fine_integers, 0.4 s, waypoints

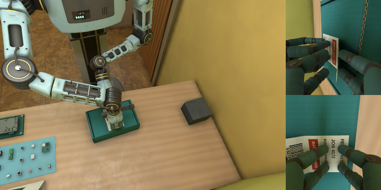R 472 -33 88, 3 0 -100, 100 -5 3, 14, tips 18 -15 131, 19 15 131, -19 15 131, -19 -15 131. L 391 -30 101, 86 -4 -50, -50 2 -86, 15, tips 19 16 131, 19 -15 131, -19 -15 131, -19 16 131. Base. Camera 791 -126 915, -43 29 -86, 40 91 11
47160,-3324,8833,22574,21560,345,1398,1827,-1517,13131,1857,1501,13105,-1857,1496,13103,-1857,-1508,13124,39098,-2972,10136,-15536,16295,-9403,1503,1854,1588,13081,1857,-1535,13134,-1857,-1525,13121,-1857,1575,13120,0,0,0

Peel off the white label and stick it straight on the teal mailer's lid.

47166,-3333,8778,22563,21554,349,1464,1789,-1587,13141,1857,1510,13128,-1857,1475,13150,-1857,-1530,13132,38133,-2907,10237,-15485,16386,-9445,1545,1854,1571,13165,1857,-1572,13145,-1857,-1563,13132,-1857,1585,13115,9,4,-1
